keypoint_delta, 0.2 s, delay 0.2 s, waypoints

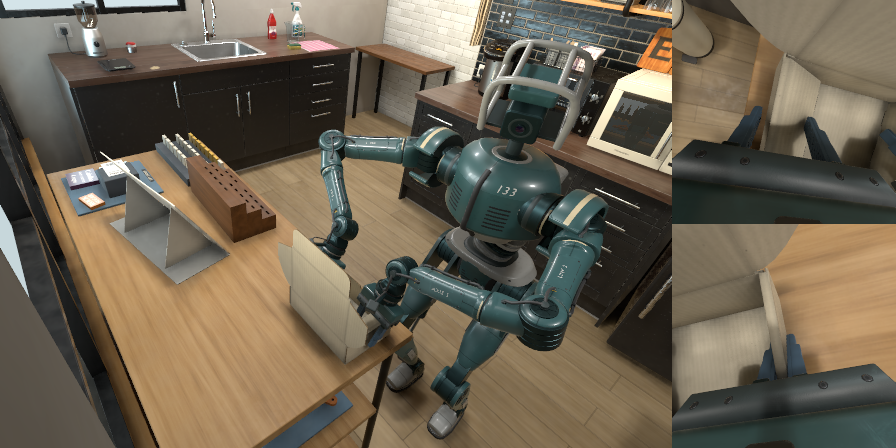R -14 848 814, -42 84 -35, -63 0 77, 9. L 130 819 642, -34 93 -14, -63 -11 77, 60. Base. Camera 875, 4 60 80, 100 -7 0

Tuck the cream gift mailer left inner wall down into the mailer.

R499509502497498500502498493 L516532514500483416453465475 B500500500
